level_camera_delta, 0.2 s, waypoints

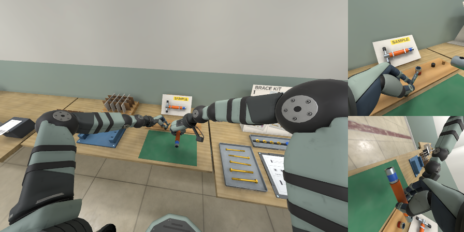R 22 484 371, 7 96 27, -99 5 9, 16, tips 13 25 104, 19 52 105, 3 53 105, -11 50 102. L -44 553 487, 66 75 -9, -17 3 -99, 0, tips 12 -31 104, 14 -46 106, 5 -38 52, -8 -36 47. Base. Camera 611, 0 69 72, 100 0 0

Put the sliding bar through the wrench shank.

R500499500500500500485t501521492i499488496m500494498r500498499 L512500488496502482501t501490497i501511496m500500500r500500500 B500500500
